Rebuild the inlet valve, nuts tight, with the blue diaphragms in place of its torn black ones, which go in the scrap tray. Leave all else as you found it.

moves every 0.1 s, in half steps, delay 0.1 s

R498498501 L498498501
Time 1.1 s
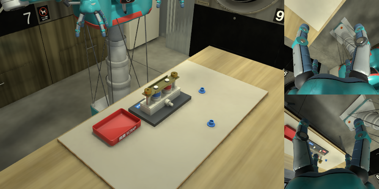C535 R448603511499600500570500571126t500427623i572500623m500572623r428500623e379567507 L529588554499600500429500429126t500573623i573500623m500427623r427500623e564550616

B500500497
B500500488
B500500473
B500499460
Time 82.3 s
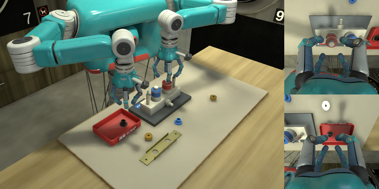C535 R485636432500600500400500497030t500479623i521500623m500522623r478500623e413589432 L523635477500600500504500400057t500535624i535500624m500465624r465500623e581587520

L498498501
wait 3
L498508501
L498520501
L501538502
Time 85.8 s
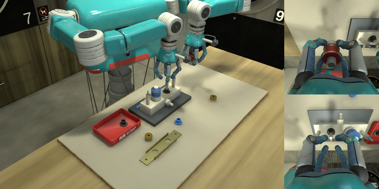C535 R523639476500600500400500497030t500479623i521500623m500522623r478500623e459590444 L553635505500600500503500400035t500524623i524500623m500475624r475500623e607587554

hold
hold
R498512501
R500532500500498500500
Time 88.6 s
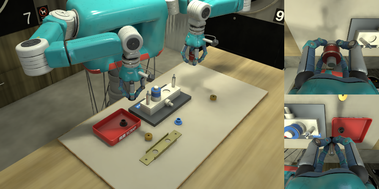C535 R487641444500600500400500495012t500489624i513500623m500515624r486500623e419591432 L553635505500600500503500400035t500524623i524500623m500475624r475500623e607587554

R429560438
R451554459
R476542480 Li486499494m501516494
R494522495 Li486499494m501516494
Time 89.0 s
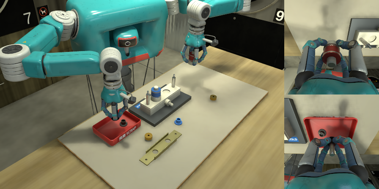C535 R474653433500600500400500495012t500489624i513500623m500515624r486500623e403597433 L553635505500600500503500400035t500524623i524500623m500475624r475500623e607587554

R497506500 Li486499494m501516494
Li486499494m501516494r514499494
Li486499494m501516494r514499494
Li486499494m501516494r514499494
Li486499495m501516495r513499495
R500498503 Li486499495m501516495r513499495
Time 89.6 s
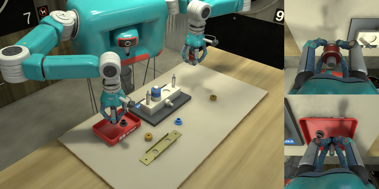C535 R474655433500600500400500495012t500489624i513500623m500515624r486500623e402598433 L553635505500600500503500400035t500524623i524500623m500475624r475500623e607587554

R500506503 Li486499495m502516494r513499495
R501518502e497504500 Lm502516494r513499495
R500532500 Lm502516494r513499495
R500540500 Li485499494m502516494r513499495
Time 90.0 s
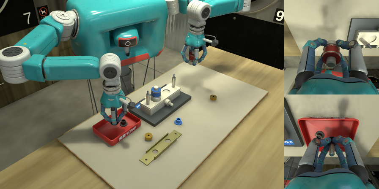C535 R474657433500600500400500495012t500489624i513500623m500515624r486500623e402599433 L553635505500600500503500400035t500524623i524500623m500475624r475500623e607587554

R498532501i492501496m499488494 Li485499494m502516494r513499495
R498518501t500506497i494500497m499491496r508500496 Li485499494m502516493r513499494
R498506501t500502499i498500499m500497499r503500499 Li485499494m502516493r513499494
Rt500499500i501500500m500501500r499500500 Li485499494m502516494r513499495
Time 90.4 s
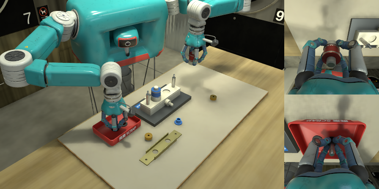C535 R474664433500600500400500495013t500489624i513500623m500515624r486500623e402602433 L553635505500600500503500400035t500524623i524500623m500475624r475500623e607587554

Rt500498500i502500500m500502500r498500500 Li485499494m502516494r513499495
R498494501t500497500i503500500m500503500r497500500 Li485499494m502516494r513499495
R498482501t500496500i504500500m500504500r496500500 Li485499494m502516494r513499495
R498468501t500493500i505500500m500505500r494500500 Li485499494m502516494r513499495
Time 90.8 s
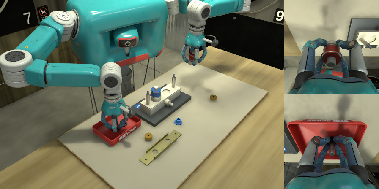C535 R474664433500600500400500495018t500485624i516500623m500517624r484500623e402602433 L553635505500600500503500400035t500524623i524500623m500475624r475500623e607587554

R500464503t500495499m500503499r497500500 Li485499494m502516494r513499495
R498470504t500506499i496500500m500494499r506500500 Li485499494m502516494r513499495
R497482502t500507499i496500500m500494499r506500499 Li485499494m502516494r513499495
R498492501i495500500m500495500r506500500 Li485499494m502516494r513499495
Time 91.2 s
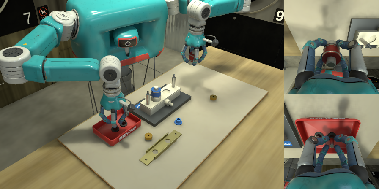C535 R474658433500600500400500495020t500484623i517500623m500518623r483500624e402599433 L553635505500600500503500400035t500524623i524500623m500475624r475500623e607587554

Rt500505500i495500500m500495500r506500500 Li485499494m502516494r513499495
Rt500504500i495500500m500495500r505500500 Li485499494m502516494r513499495
Rt500505500i495500500m500495500r506500500 Li485499494m502516494r513499495
Rt500500499i495500500m500499500 Li485499494m502516494r513499495
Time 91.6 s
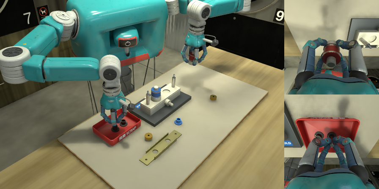C535 R474658433500600500400500495010t500490623i512500623m500513624r488500624e402599433 L553635505500600500503500400035t500524623i524500623m500475624r475500623e607587554

Rt500502499i497500498m500496498r504500498 Li485499494m502516494r513499495
Rt500506497i492500495m500491495r509500494 Li485499494m502516494r513499496
R498496501t500508496i490500494m500489494r511500493 Li485499494m502516494r513499496
R500482503 Li485499494m502516494r513499495
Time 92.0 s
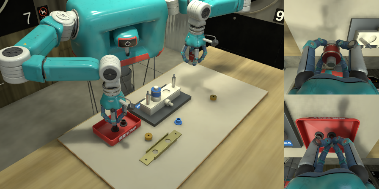C535 R474658433500600500400500495008t500491623i511500623m500512623r490500623e402599433 L553635505500600500503500400035t500524623i524500623m500475624r475500623e607587554

R504466502 Li485499494m502516494r513499495
R523464505 Li485499494m502516494r513499495
R547472511 Li485499494m502516494r513499495
R580480517 Li485499494m502516494r513499495
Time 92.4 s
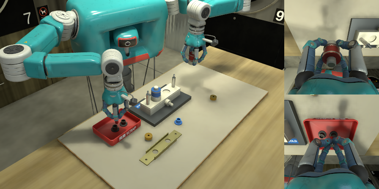C535 R477652433500600500400500495007t500491623i511500623m500512623r490500623e404597433 L553635505500600500503500400035t500524623i524500623m500475624r475500623e607587554

R605484521 Li485499494m502516494r513499495
R619490523 Li485499494m502516494r513499495
R621496525 Li485499494m502516494r513499495
R618500524 Li485499494m502516494r513499495
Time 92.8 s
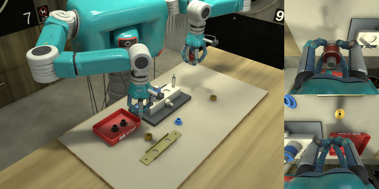C535 R500650437499600500400499495007t500491623i511500623m500512623r490500623e425597432 L553635505500600500503500400035t500524623i524500623m500475624r475500623e607587554

R618502524 Li485499494m502516494r513499495
R614508522 Li485499494m502516494r513499495
R603512520 Li485499494m502516494r513499495
R572516515 Li485499494m502516494r513499495
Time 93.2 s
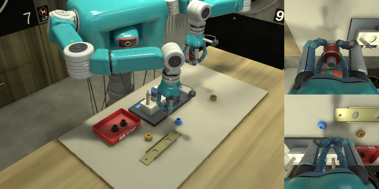C535 R525652442499600500400499495007t500491623i511500623m500512623r490500623e451598439 L553635505500600500503500400035t500524623i524500623m500475624r475500623e607587554

R537516508 Li485499494m502516494r513499495
R514510502 Li485499494m502516494r513499495
R503502500 Li485499494m502516494r513499495
Li485499494m502516494r513499495
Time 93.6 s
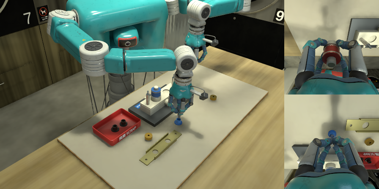C535 R533655443499600500400499495007t500491623i511500623m500512623r490500623e461600445 L553635505500600500503500400035t500524623i524500623m500475624r475500623e607587554

Li485499494m502516494r513499495
Li485499494m502516494r513499495
Li485499494m502516494r513499495
Li485499494m502516494r513499495
R498498501 Li485499494m502516494r513499495
R497500500 Li485499494m502516494r513499495
R497504500 Li485499494m502516494r513499495
